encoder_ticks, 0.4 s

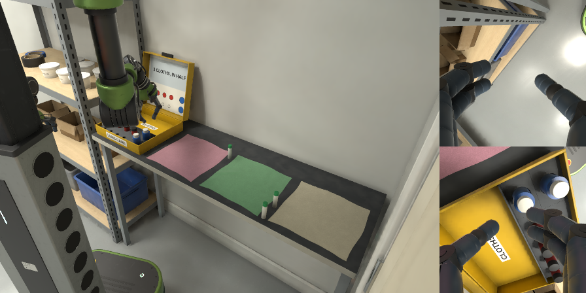R joints -25 -3 101 -34 -82 -113, 454 -105 124, -3 4 -100, -75 66 5, 31, tips 0 -24 145, 12 23 147, -12 24 146. L joints 9 -36 118 0 -94 1, 269 251 82, 47 8 -88, -87 -15 -48, 50, tips 0 34 145, 12 -32 147, -12 -32 147. Torso joints 779. Base. Camera -578 -662 718, 82 19 -54, 24 -97 2
1761,2012,3193,1662,1116,764,31,0,-24,145,12,23,147,-12,24,146,2147,1641,3394,2050,980,2061,50,0,34,145,12,-32,147,-12,-32,147,779,0,0,2048

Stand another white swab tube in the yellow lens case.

1942,1952,3248,1667,1166,705,31,0,-24,145,12,24,147,-12,24,147,2146,1641,3394,2050,980,2062,50,0,34,145,12,-33,147,-12,-33,147,779,0,0,2048
